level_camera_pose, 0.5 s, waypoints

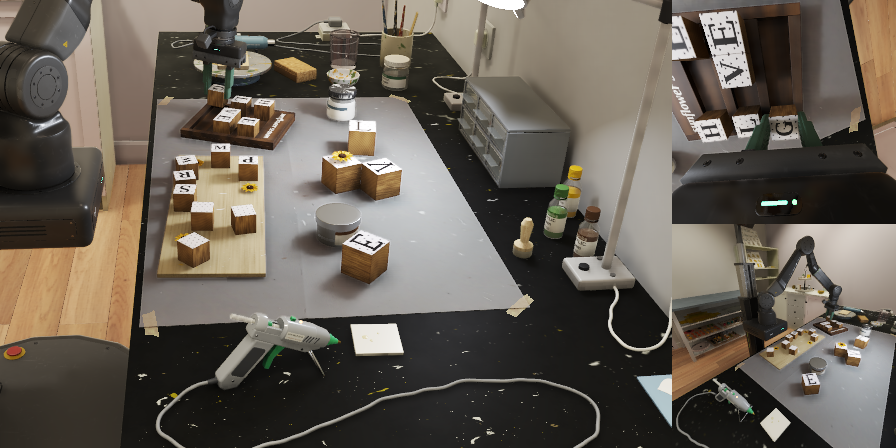R -237 702 1822, -7 100 2, -97 -7 23, 37. Base. Camera 764, 2 49 87, 100 -5 0
R441675706493600502403493523037 B500500500

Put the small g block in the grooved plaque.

R442679705493600502403493523027
